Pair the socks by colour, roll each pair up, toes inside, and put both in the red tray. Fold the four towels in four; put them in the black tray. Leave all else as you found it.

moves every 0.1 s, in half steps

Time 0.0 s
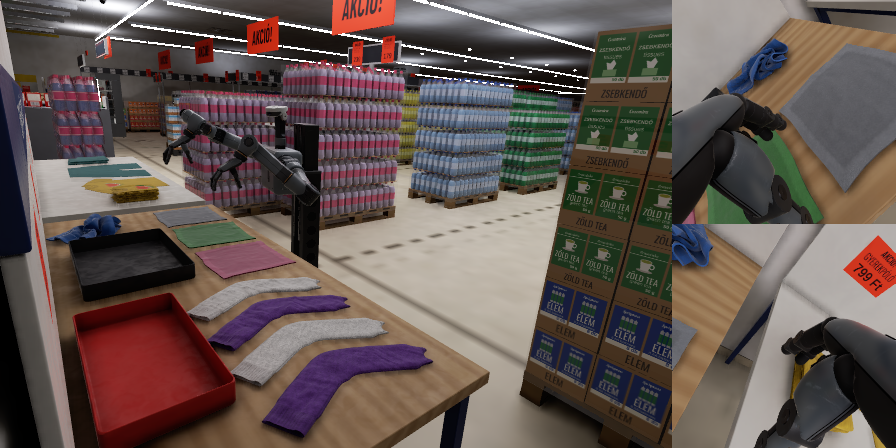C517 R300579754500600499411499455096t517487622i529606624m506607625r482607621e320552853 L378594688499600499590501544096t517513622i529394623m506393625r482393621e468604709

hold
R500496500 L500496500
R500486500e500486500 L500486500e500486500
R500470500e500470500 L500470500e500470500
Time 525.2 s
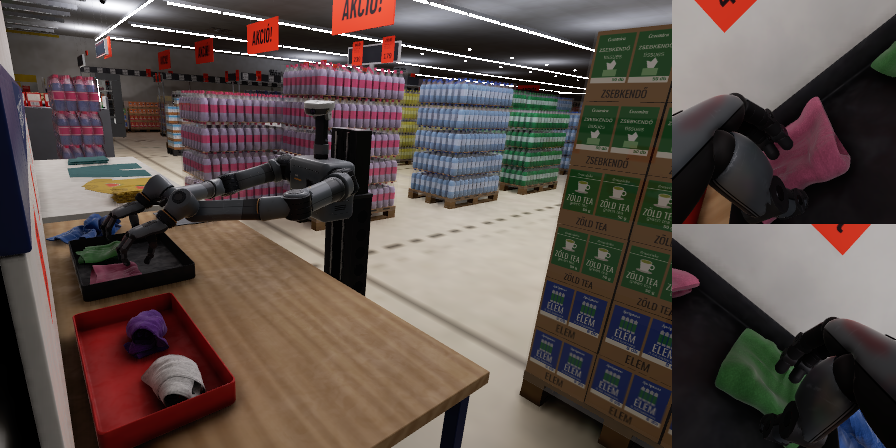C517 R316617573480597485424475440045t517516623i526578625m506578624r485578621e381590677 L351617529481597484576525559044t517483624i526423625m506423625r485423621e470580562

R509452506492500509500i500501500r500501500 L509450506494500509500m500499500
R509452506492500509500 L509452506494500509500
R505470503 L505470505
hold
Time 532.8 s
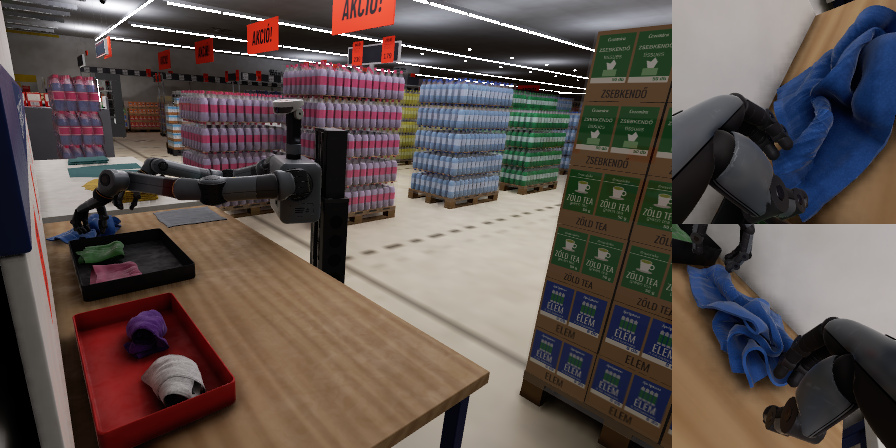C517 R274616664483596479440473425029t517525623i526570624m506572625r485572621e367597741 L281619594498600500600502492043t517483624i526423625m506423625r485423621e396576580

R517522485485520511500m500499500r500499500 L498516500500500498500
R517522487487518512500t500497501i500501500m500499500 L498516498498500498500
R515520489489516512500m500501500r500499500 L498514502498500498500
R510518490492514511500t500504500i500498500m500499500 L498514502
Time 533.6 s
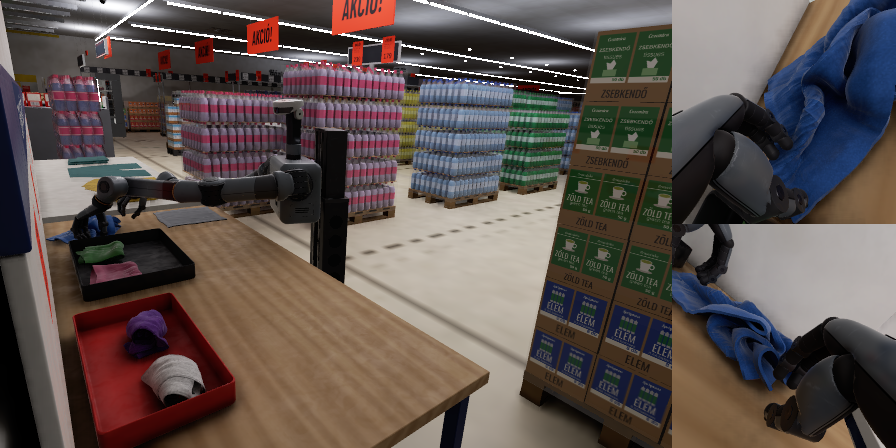C517 R278624660466589471432455442024t517528623i525569625m506569624r485570621e376610747 L280625594500600500600500492043t517483624i526423625m506423625r485423621e394578586

R497514495497500504500t500499500i500499500 L500514500
R493512493t500495501i500501500m500501500 L500514500
R491510492500500502500t500495501i500502500 L500512500
R486508489498500502500 L500512500
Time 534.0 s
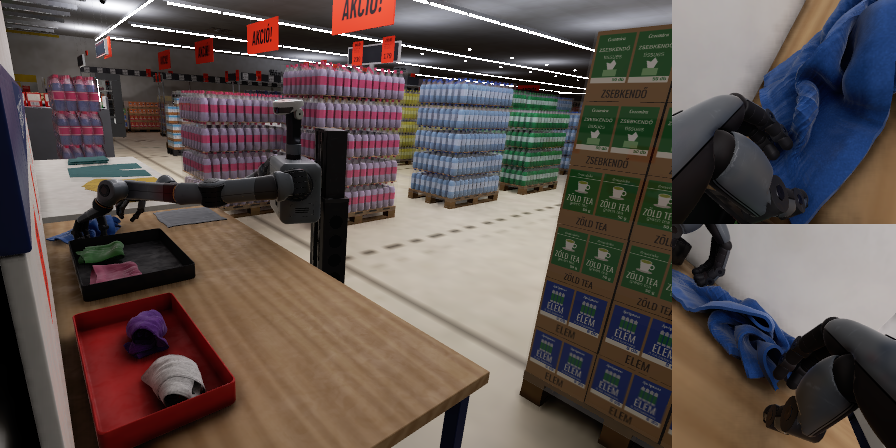C517 R277626658464588470433453442028t517525624i526569625m506570625r485570621e377612745 L280628594500600500600500492043t517483624i526423625m506423625r485423621e394580586

R484508487498500502500t500498500m500501500r500501500 L500512500
R482508486500500502500i500501500 L500512500
R484506487 L502510498
R489504492 L502510498
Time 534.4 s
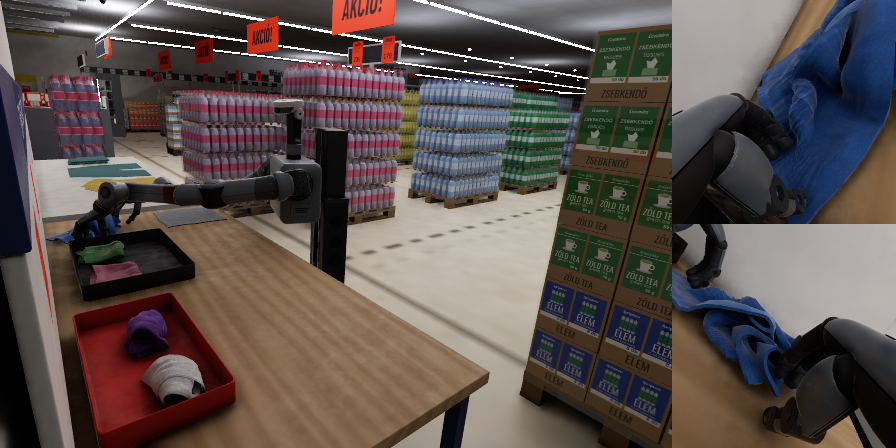C517 R273627655464588469434452443031t517523624i526570625m506570625r485571621e375613741 L280630594500600500600500492043t517482624i526423625m506424624r485423621e394580586

Lt500501500
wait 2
Lm500499500
Li500501500
R496502499
Lm500499501
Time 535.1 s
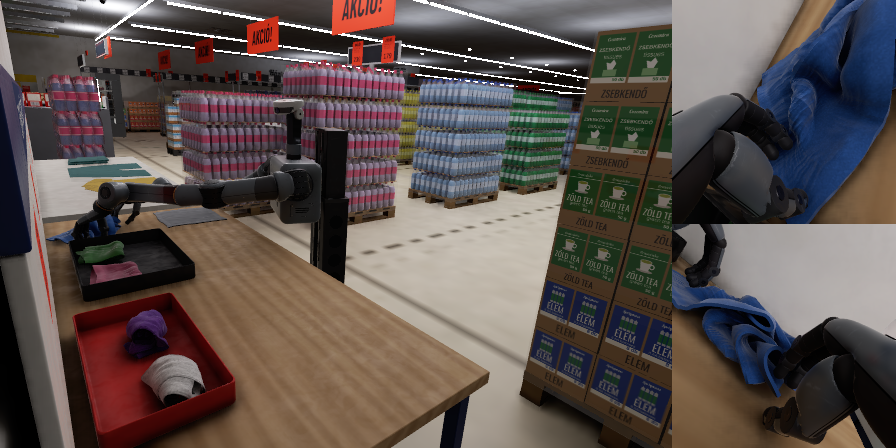C517 R273628655464588469433452443031t517523623i526570625m506570625r485571621e374613740 L280630594499600500600501492043t517483624i526423625m506424624r485423621e394581586

hold
hold
R496502497498500502500t500502500i500499500m500499500r500499500 Lt500498500m500501500r500505500
R493502493497500504500t500506499i500497500m500498500r500498500 Lt500491499i500505500m500502500r501506500
R494502491497500505500t500501500i500499500m500499500 Lt501485497i499508499m500504499
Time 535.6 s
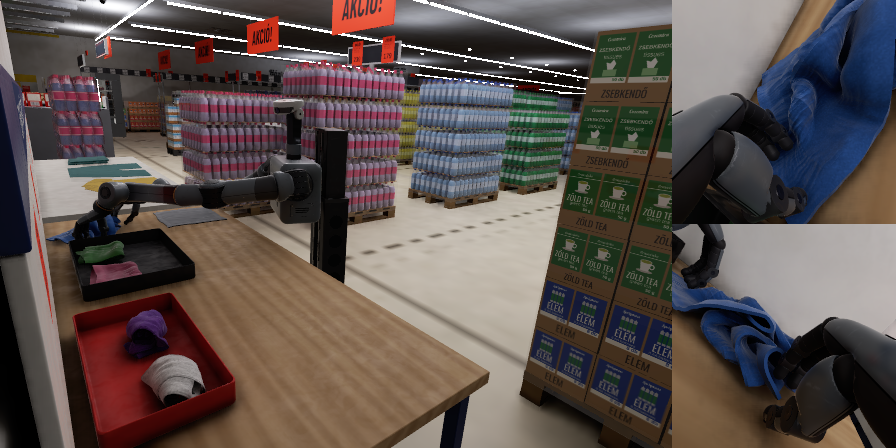C517 R272628654462587468434450443026t517526623i526569625m506569625r485570621e374613740 L280630594499600500600501492038t517479623i526425625m506425624r485428621e394581586

R494502491495500505500t500505499i500497499m500498499r500498500 L500506500t501484497i499509499m500505499r500503500
R493502493495500505500t501509498i500495499m500497499r501494500 Lt501487497i499509498m500506499r500503500
R493502493t500500501i500499500m500499500r500496500 Lm500505500r500504500
R493502493497500504500t500502500i500498500m500499500r500496500 L502504498t500495499i500505499m500505500r500504500
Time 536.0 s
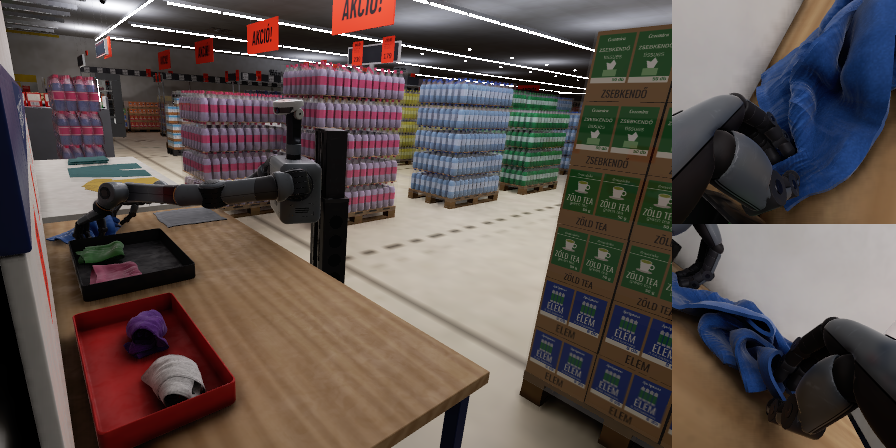C517 R270628652459584465436446445020t517530623i525566624m506567624r486565621e375615738 L280630594500600500600500492015t518464620i525434623m506431623r486432621e394581587

R494500491497500505500t499498501i500499501m500497501r500499500 L502502498t500496500i500504500m500504500r500504500
R497502495497500504500t500502499i500499500m500499500r500498500 Li500504500r500503500
Rt501508498i500496499m500498499r500498500 Lt500496500i500504500m500503500r500504500
R502502502t501515496i499492498m500496499r500497500 Lt500496499i500504500m500504500r500504500
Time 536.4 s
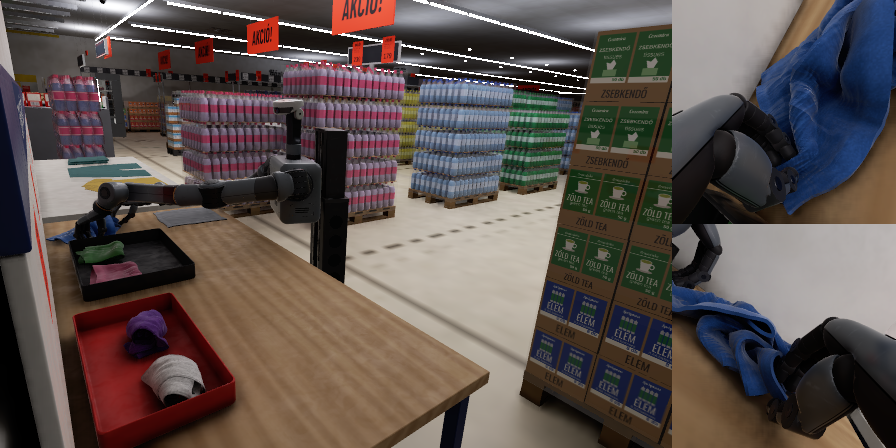C517 R270628652458583464437444446014t517534622i525563624m506565624r486563621e375616737 L280630594500600500600500492008t518461620i525438623m506435623r486436621e394581587

Lt500496499i500504500m500504500r500504500
R502502500t501508498i500496499 Lt500496499i500504499m500504500r500503500
R500502500500500502500t501504499i500497499m500497499r500497500 Li500504499r500503500
R500502500t501504499 Lt501496499i500504499m500503500
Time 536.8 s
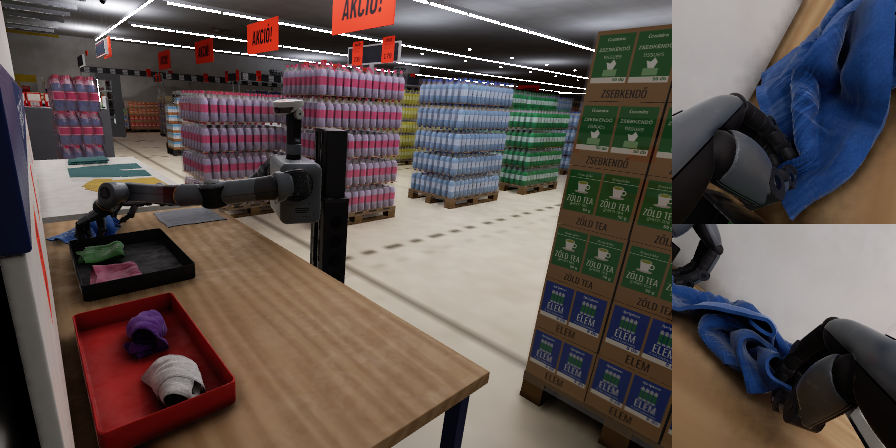C517 R270629652457583463438444446001t518543620i525559623m506561623r486560621e375616737 L280630594500600500600500492003t518459620i525440623m506439623r486440621e394581587

R502502502i500496499 Lr500502500
Rt500504499m500498500r500498500 Lt501495499i500505499
R500500500 Lm500502500r500502500
hold
Rt500505499i500495499m500498500r500499500 Lt500494498i500506498m500503499r500502500
hold
Rr500499500
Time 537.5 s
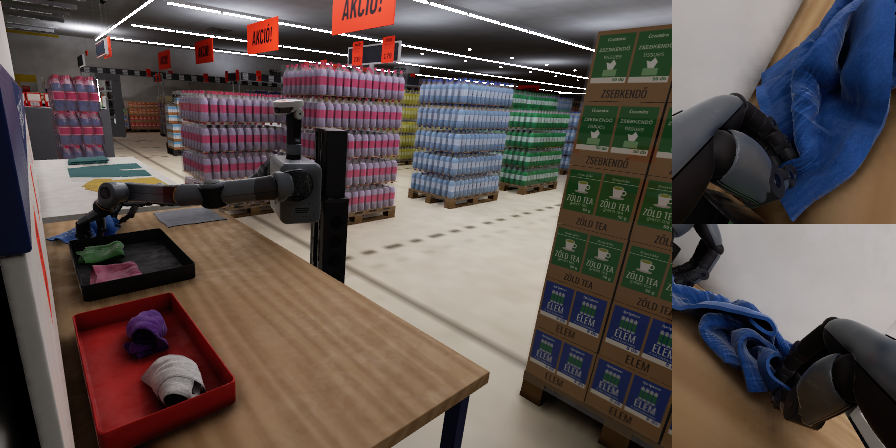C517 R270629652457583463438444446000t518544621i525559624m506558623r487556621e376617737 L280630594500600500600500492001t517458621i525440623m506441623r487443621e394581587

Rt501506498i499494498m500497499r500498500 Lt501494498
hold
Ri499493498
Lr500501500
hold
Rt501507498r500499500
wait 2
R500492502i499492498m500497500 L502494500500500502500
R500482502500500498500t501508497 L502484498
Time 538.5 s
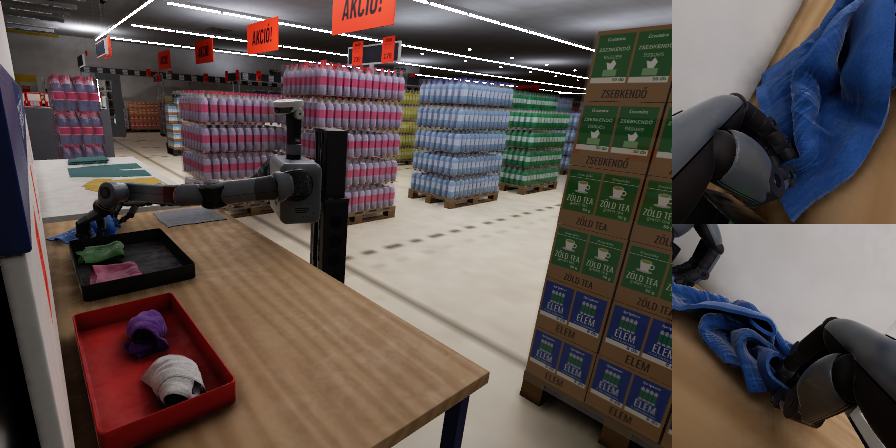C517 R270629652457583463438444446000t518544621i525558624m506558623r487554621e376616737 L280630594499600500600501492001t518458621i525440623m506441623r487444621e394581585

R502476502501498496500r500499500 L502478498501500504500e507488475
R501476504i499492497m500497499 L504474501501500504500
R501478506502498498500t501509497r500498500 L504474499499500504500
R501476506502498498500 L504476499501500504500
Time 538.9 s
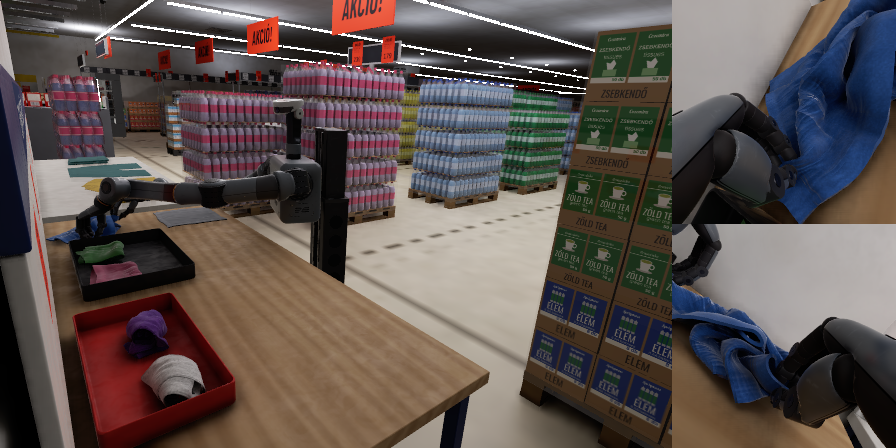C517 R270624653459584464437445445000t518543622i524558624m506556624r487553621e374613739 L281625594497600500600503492001t518458621i525440623m506441623r487444621e396578580

R500474508502496498500 L504474499501500504500
R500474510502496498500i499491497 L505474497501500506500
R500474508502496498500t501509496 L507472497501500506500
R498470510m500497499 L511472498501500506500
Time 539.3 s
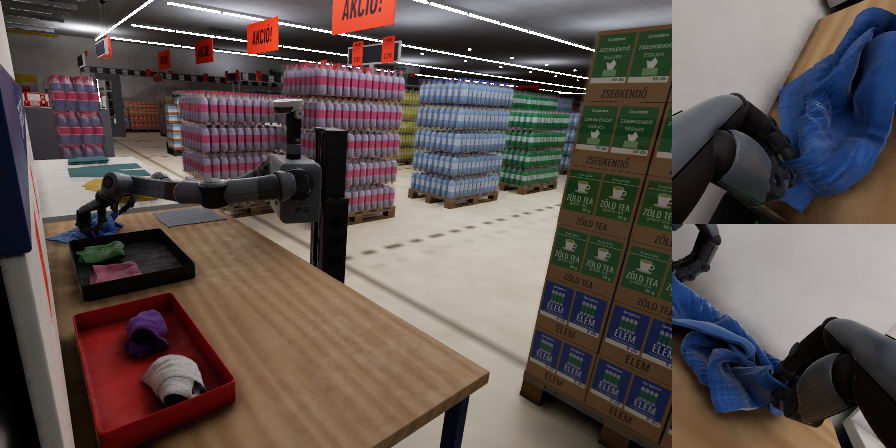C517 R270618655461585464438447442000t518543622i524558624m506556624r487552621e372608742 L282619593492600501599508492000t518458621i525440623m506441623r487444621e398577575

R498470512500496498500 L513472495501500506500
R499470514501496496500 L516472493501500506500i499507498
R499468516502496498500 L518468491501500506500
R496466518502496498500 L522468490501500506500
